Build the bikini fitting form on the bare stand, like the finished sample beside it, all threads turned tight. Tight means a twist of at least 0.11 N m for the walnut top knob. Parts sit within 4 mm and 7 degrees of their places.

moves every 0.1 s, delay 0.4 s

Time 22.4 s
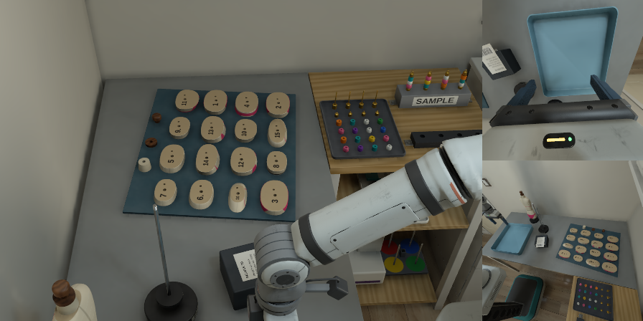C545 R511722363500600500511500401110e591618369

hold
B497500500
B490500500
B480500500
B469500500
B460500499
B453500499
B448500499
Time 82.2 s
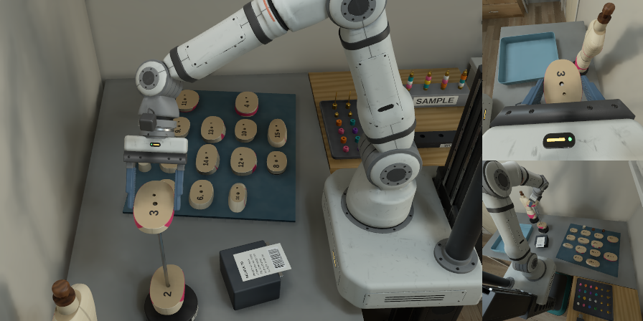C545 R457703418495573432400493500073e542619463

R500538500
R500541500
R500542500
R500541500
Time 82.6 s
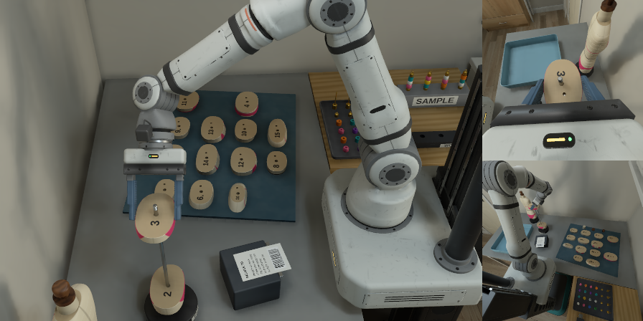C545 R457712418500568427400500500073e535622464

R501541501
R500541501
R500541501
R500542500
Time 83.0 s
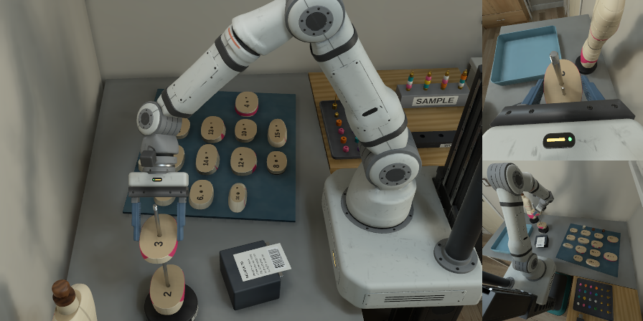C545 R457728418500568427400500500073e526626463

R501541500
R501541500
R500539501
R500528501
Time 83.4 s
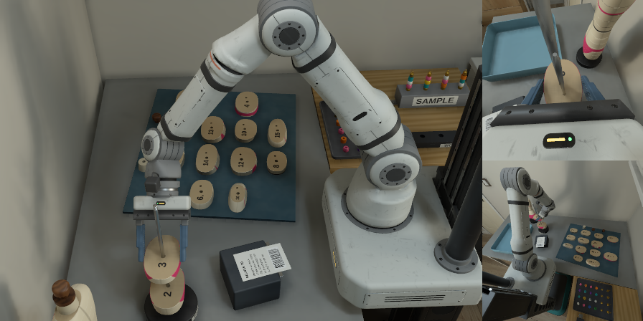C545 R457745418500568427400500500073e515633463

R500514500
R501504500501500500500
hold
hold
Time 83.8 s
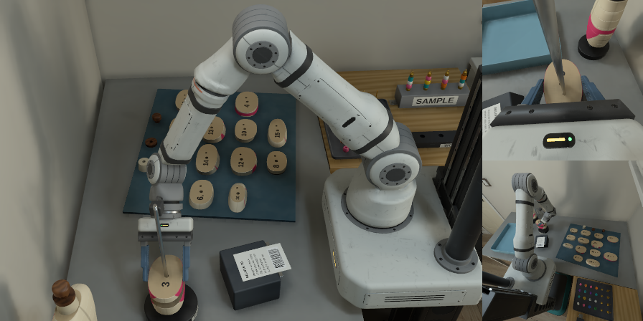C545 R457762418500568427400500500073e504643463

R501501500501499500514
hold
hold
hold
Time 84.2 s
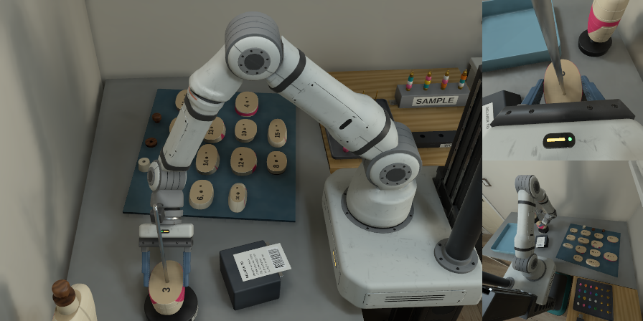C545 R456765418500568426400500500073e502645463

R500498500500500500500
hold
hold
hold
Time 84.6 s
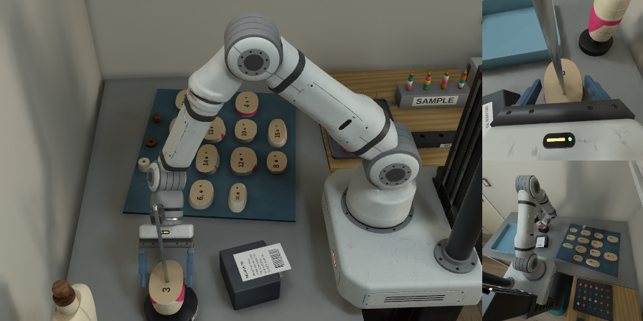C545 R457766418500568427400500499087e502645462

R500493511
R501486523
R502478541501501500500
R505475553502501500497
R509480562505501500500
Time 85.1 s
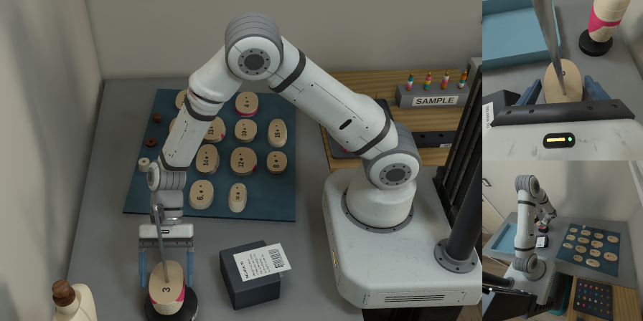C545 R457766418500568427400500499087e502645462

R513488567508500499500
R517497569510501499500
R519501570511501499500
R521504570512501500500
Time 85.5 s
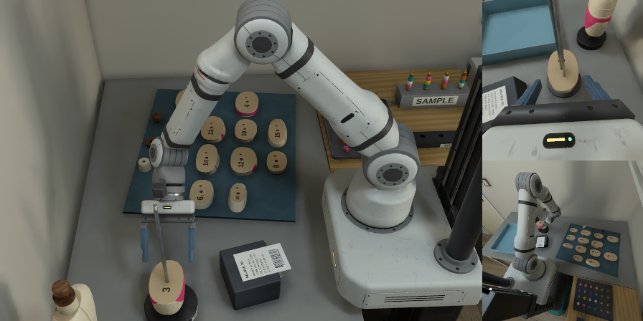C545 R457758433500569428400500500087e508639471

R520504570512501500500
R520506570512501499500
R519506570511501499500
R519506570511501499500
